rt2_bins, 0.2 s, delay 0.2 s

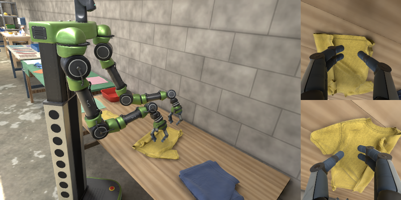R 510 13 97, 1 -1 -100, -99 15 -1, 33, tips 0 -26 145, 12 24 147, -12 24 147. L 628 290 87, -3 2 -100, 87 -49 -3, 33, tips 0 25 146, 12 -25 147, -12 -25 147. Base. Camera 486 -1084 850, -4 92 -39, 99 8 7

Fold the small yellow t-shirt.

0 147 121 127 129 128 131 189 128 128 128 128 128 128 128 128 128 137 122 128 127 127 128 189 128 128 128 128 128 128 128 128 128 128 128 128
